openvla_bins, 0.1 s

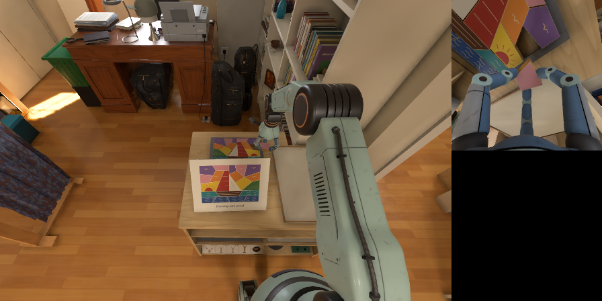R 189 -22 921, 0 62 79, 92 -31 25, 36, tips 0 -26 147, 23 13 147, -23 13 147. Base. Camera 798, 0 -60 -80

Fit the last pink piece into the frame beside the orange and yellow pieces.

120 125 132 127 120 117 39 128 128 128 128 128 128 128 128 128 128 128 128
